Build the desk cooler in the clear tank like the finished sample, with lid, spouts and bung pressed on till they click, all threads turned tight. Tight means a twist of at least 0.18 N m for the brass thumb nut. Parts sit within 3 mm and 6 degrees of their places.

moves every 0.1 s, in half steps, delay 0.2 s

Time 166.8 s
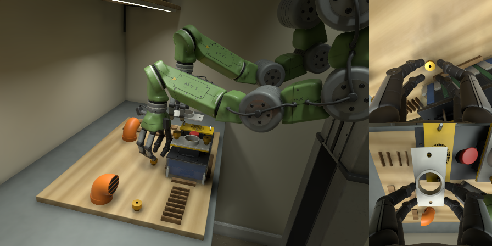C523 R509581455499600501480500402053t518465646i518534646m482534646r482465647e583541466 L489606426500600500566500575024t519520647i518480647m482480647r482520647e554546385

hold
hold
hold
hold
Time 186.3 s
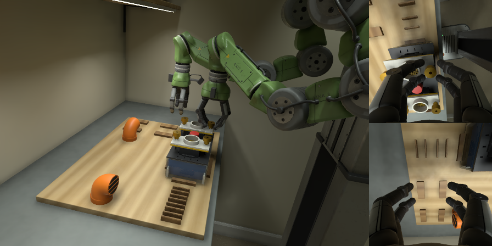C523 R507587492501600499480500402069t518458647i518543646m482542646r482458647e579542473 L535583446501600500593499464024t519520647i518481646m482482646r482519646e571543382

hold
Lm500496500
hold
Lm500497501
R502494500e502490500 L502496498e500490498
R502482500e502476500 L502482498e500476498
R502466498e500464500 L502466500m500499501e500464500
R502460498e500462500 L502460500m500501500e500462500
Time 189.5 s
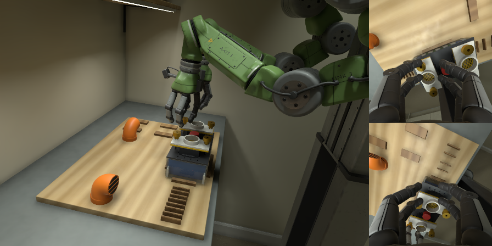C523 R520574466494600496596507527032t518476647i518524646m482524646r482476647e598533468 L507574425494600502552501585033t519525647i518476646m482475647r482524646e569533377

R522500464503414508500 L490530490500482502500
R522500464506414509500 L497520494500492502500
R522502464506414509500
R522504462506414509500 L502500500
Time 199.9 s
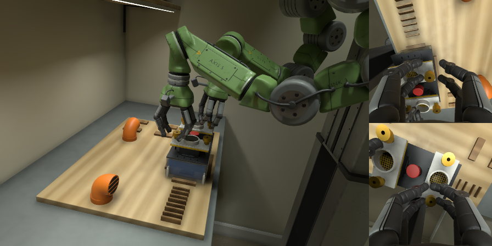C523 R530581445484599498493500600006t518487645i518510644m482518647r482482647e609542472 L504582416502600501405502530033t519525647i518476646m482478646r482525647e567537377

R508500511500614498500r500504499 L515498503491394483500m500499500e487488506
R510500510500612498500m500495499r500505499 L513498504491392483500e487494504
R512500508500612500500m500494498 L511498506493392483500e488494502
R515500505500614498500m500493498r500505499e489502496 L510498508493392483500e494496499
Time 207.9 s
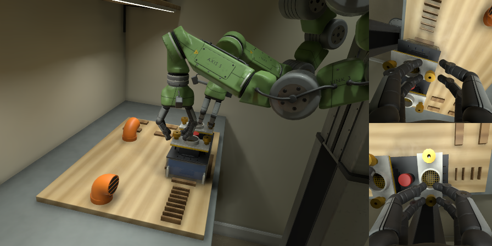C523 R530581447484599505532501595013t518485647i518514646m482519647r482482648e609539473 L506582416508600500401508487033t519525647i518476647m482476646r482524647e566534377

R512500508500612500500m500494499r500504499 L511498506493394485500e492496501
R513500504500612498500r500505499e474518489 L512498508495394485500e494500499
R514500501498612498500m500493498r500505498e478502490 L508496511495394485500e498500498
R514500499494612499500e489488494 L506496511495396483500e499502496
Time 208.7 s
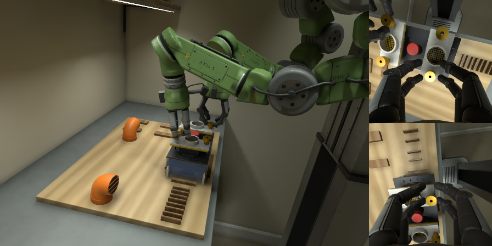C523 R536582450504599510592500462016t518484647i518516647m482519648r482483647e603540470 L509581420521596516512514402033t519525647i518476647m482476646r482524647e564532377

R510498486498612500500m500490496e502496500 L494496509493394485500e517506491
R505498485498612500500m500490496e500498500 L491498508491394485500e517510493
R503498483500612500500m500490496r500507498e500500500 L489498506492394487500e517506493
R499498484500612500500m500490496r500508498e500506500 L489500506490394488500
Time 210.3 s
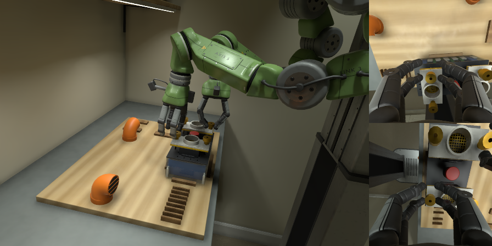C523 R534582442499599488401500511016t518484647i518516647m482517647r482481647e604546470 L501582421492600502530500596033t519525647i518476647m482476646r482524647e569528376

Rt500498500i500503500m500491496r500512495 L502498500t500497500i500503500m500502500r500497500
Rt500492500i500508500m500497496r500506496 L502498502t500495500i500505500m500504500r500495500e498506500
Ri500508500m500499497r500504496 L502498502500502500500t500495500i500505500r500495500e498512502
Rm500499497r500503497 Lt500495500i500505500m500504500r500495500
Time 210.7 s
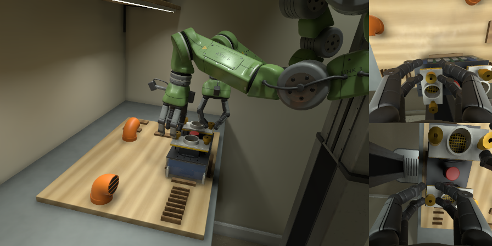C523 R534582441499599488401500511019t518482647i518517647m482517646r482482647e604546470 L501582421492600502529500596030t519523647i518477647m482477646r482523647e569528376

Rm500500499r500502498 L502500500t500496500i500504500m500504500r500496500
Rm500501500 Li500503500m500504501r500499500
R502498500500492502500m500502500r500501499 L502500500500504500500t500498499i500504498m500504499r500495498
R508498501497456507500m500503501r500500499 L502500502500512500500t500494497i500509496m500509496r500489496
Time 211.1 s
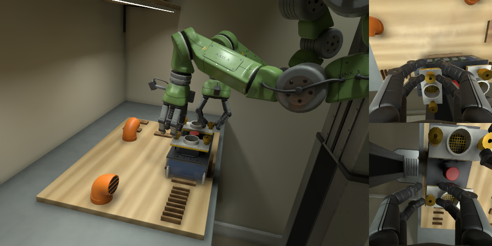C523 R534582441498599488401500511032t518476647i518524647m482519644r482480645e604546470 L501582421492600502530500595018t519517647i518483647m482481646r482519647e569530376

R514496501494416511500m500505502r500499500 L505500503500526500500t500500501i500500501m500503499r500497499
R517498505491398518500 L507500507500560500500t500502501i500497502m500503500r500497500
R518500507491396520500r500498501e533482504 L510498508500592500500r500496500
R516502509497394519500e525476502 L514498510500610500500m500504500
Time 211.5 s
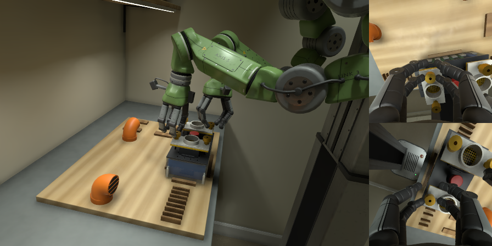C523 R536581441498599484404494471033t518476647i518524647m482523646r482479645e606545470 L501582422492600504544500590012t519514646i518487646m482481646r482519647e569530376

R512502510503394518500r500498502e513480502 L514500508502612502500m500505500r500495499
R508502511507394517500e504488501 L515500503504612501500m500505499r500494499
R506502511509396515500r500498501e500492500 L516500499506612501500m500506499
R502500512509396515500r500499500e498490500 L515500495506614499500m500506498r500493498
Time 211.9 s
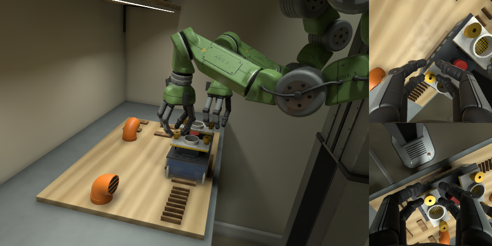C523 R538582444499598481453483414033t518476647i518524647m482524646r482477646e611541471 L504582424497600509594500533016t519516646i518484647m482482648r482519647e569532376

R502500514509396515500e500494500 L515500493508614499500
R498498513509394517500e500494502 L513498492506612497500m500507498r500492498
R496498511511394514500e498496502 L510500490504612497500r500492497e478518512
R492498510513394514500e496498501 L508500488500612500500m500507497r500491497e480500512
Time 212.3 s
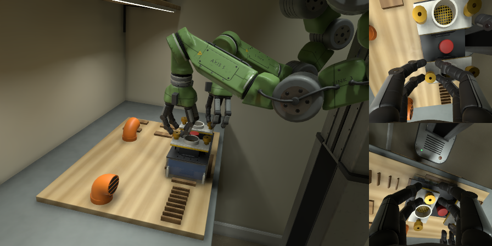C523 R539582447500599487527488404033t518476647i518524647m482524646r482476647e611539471 L507582424507599513589500454017t519516646i518484647m482482648r482519648e568535376

R489500508513396514500e496500503 L506500487500612500500m500508497e486488511
R489498506513396514500e498502502 L505498485500612500500e488480510
R489500504515396514500e499508504 L501500486500612500500m500508497r500490497e490488510
R488500502517396513500e501510506 L499498486498612500500e492492510
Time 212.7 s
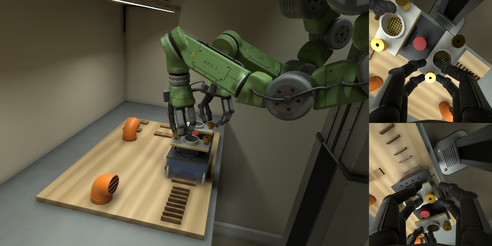C523 R536582449496600496591502458033t518476647i518524647m482524646r482475647e611539471 L510582421515599503517500401017t519516646i518484647m482482647r482518647e564534379

R488498500515396516500e507512507 L496498487500612500500m500509497e496494509
R489498496513394516500 L494498487500614500500r500490496e499498506
R489498494511396516500 L492498489500612500500m500510496r500489496e505500503
R490498492509396517500 L490498492500612502500e506504501
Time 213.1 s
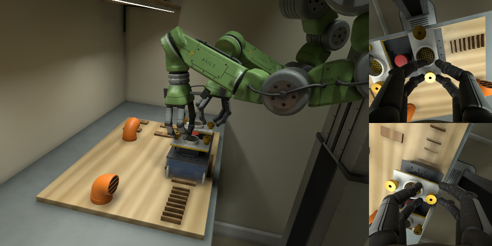C523 R534581450488599500596512524033t518476647i518524647m482524646r482475647e611541472 L509582418514599492448501414017t519516646i518484647m482482647r482518647e563533380

R492498491509396517500 L489498494500612502500m500511496e511508496
R494498489509396515500 L487498496502612502500m500512496e513512494
R496496487511396514500 L487500498506612501500r500489496
R497498484516394509500 L486500501508614499500m500513495e512524490
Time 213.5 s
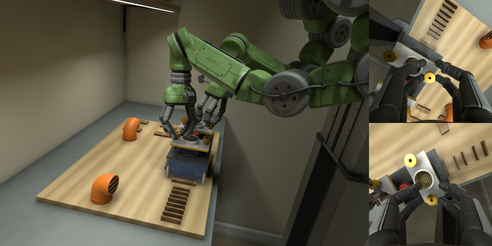C523 R531581448478597494551517584033t518476647i518524647m482524646r482475647e615540473 L506582416503599485402500479017t519516646i518484647m482481647r482517647e564534380

R499500484521394502500 L486498502508614499500
R501502484522394498500 L487498506506614499500m500514495
R503502485520402496500 L489498508504604497500
R504500491511436496500 L495498505502566498500r500488496
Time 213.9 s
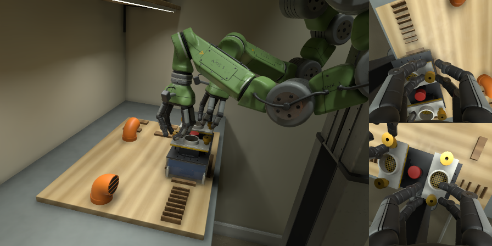C523 R531581444481598490477506597033t518476647i518524647m482524646r482475647e615537473 L503582417494600492418500557017t519516646i518484647m482482647r482517647e566539379

L498498502500526500500m500515495
Lr500488495
Lm500516494
Rt500504500i500497500m500498501r500503500 Lt500503500i500497500m500513495r500491496
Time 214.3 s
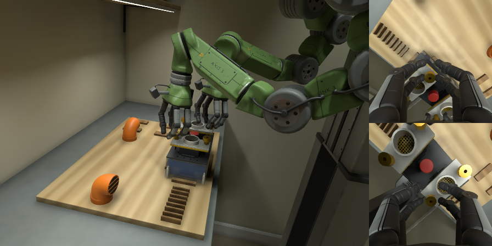C523 R531581443487599491443500582033t518476647i518524647m482524646r482475647e611534472 L502582418493600495447500585017t519516646i518484647m482482647r482517647e566543379

Rt500506500i500495500m500496501r500505500 Lt500508500i500491500m500507495r500497496
R498500500t500506500i500495500m500495500r500505500 Li500492500m500505495r500498496
Rt500505500i500495500m500494500r500505500e498512498 Lm500504496r500499497
R500500500500502502500t500502499i500497499m500497499r500502499 Lm500503497r500500499
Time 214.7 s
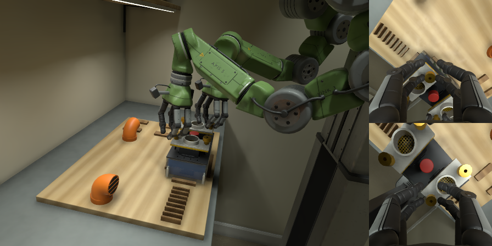C523 R531581443487599491443500582025t518480647i518521647m482522647r482479647e611534472 L502582418493600495447500585027t519522646i518479647m482482646r482518645e566543379

Rt500505498i500493497m500492497r500508497 L502498500m500503498r500501500
R502498500500504500500t500508496i500488495m500487495r500513495 L502496498502492500500m500502499r500502500
R502498502500512500500t500510496i500486495m500483494r500517494 L505496493508454497500m500501500r500503501
R500498502500528500500 L510496486513412492500m500500501r500504502
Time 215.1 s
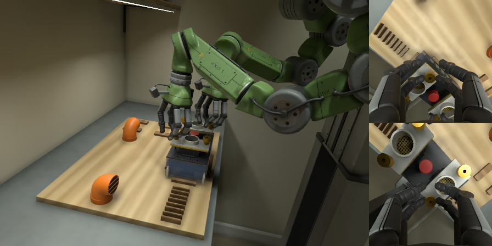C523 R531582443486599491444500583013t518486645i518515645m482518646r482481646e611536472 L502582418493600495446500584033t519524646i518476647m482481644r482519644e566543379

R499498506500562500500t500503499i500495498m500484494 L514498485512390488500m500499501r500504502
R500498510500596500500t500491504i500510505m500499501r500503501 L516500489507386484500m500498502
R501498514500614500500m500498500 L517502495499386484500m500496502
R504500513500618498500 L516502501493388483500m500496501e491470506
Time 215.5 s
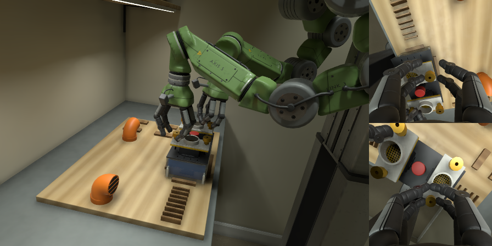C523 R530581445484599497483500599001t518491644i518507643m482518647r482482647e611538473 L504581415502600501404502527033t519524646i518475647m482480645r482524646e567537377

R506500513500620498500t500498501m500495499r500504499 L515500503491388483500e485482507
R508500513500620500500 L513498506491388483500e487490504
R512500510500618500500m500494498r500505499 L513498506493386481500e490494502
R515500505500618500500m500493498 L512498508495386483500e494496499
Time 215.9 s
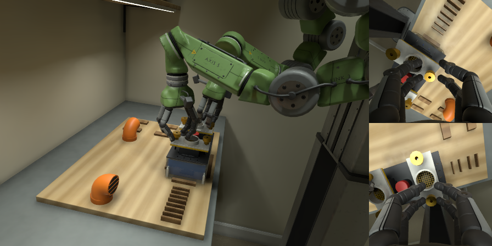C523 R531581448487599508556501583016t518484647i518515647m482520648r482482648e608539472 L507582416512599501411511457033t519524646i518475647m482476646r482524646e566532377

R517500503498618498500m500492498e476510488 L510498510495388483500e497500496
R516500501496620499500r500505498e482498491 L508496511495388483500e499502496
R516500497494620499500m500491497e491488494 L504494511495386483500e503504495
R517500495492618501500r500505498e500484498 L498492513495386483500e505508495
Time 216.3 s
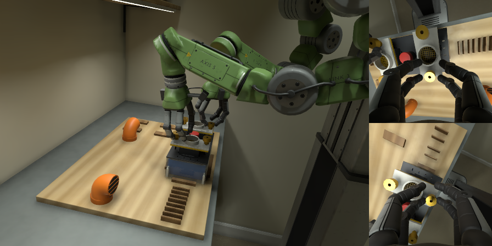C523 R534582450499599514600501501016t518484647i518516647m482519648r482483648e603541470 L509581419521597512483516403033t519524646i518475647m482476646r482524646e564532377

R515500491492618503500m500490497r500506498e504492499 L496496513493386481500e509508494
R514500487494618503500m500490497e504496499 L494496511493388483500e513510492
R510500486496618501500m500489497e502496500 L494496509493388485500e517508491
R507498484498618500500m500489496r500507497e500500498 L491498508493386485500
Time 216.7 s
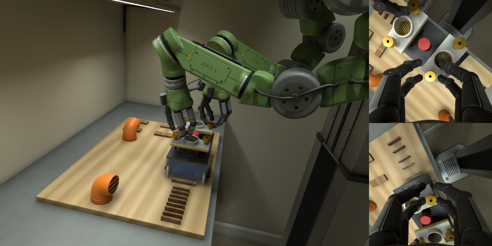C523 R537582449506600507574501433016t518484647i518516647m482519647r482483647e603539470 L509580422519596522553509416033t519524646i518475647m482476646r482524646e566533376

R503498483500620500500e500502498 L487500506489386486500
R499500482498620500500m500489496r500508497e500506498 L487502504487388484500
R497498482498618500500e500508500 L486504501487388484500
R493498485500618500500r500510497e500512500 L486506499487388484500
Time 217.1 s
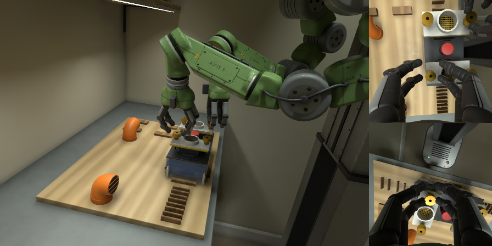C523 R539582445508600500497501400016t518484647i518516647m482517647r482481647e604539470 L506580423508596527598497482033t519524646i518475647m482476646r482524646e569533375

R490498488500618500500m500490496e500514500 L487504496484388489500
R488498488498620500500r500511497e500516500 L491504494478386492500
R488498492496620501500m500489496r500512496e502518500 L494504491477386498500
R487498494494610499500e504516499 L494502491480394502500
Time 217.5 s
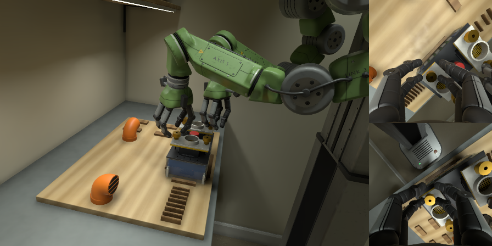C523 R537582442505600493416500446016t518484647i518516647m482516647r482481647e604542470 L502582422498599515573491568033t519524646i518475647m482476646r482524646e570529375

R491498497496570499500r500513496e502510500 L497498494488432502500
R498498498498528500500 L500498498494472501500
Rr500514495 Le494550503
Rr500515495 Le496550503
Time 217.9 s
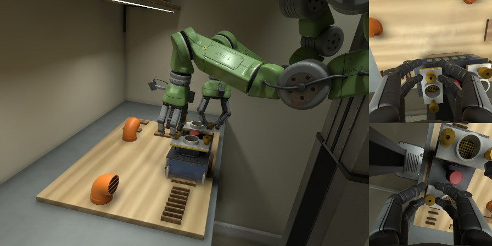C523 R534582441500599489400500496016t518484647i518516647m482516647r482481647e604544470 L501582421492600502530500595033t519524646i518475647m482476646r482524646e569528376

hold
Rr500516495
Rt500497500i500503500m500492496r500513495 Lt500498500i500503500m500502500r500498500
Rt500492500i500509500m500499497r500507496 Lt500495500i500505500m500504500r500496500
Rm500500497r500506496 Li500505500m500504500
Rm500501498r500504496 Lt500496500i500506500m500504500r500496500
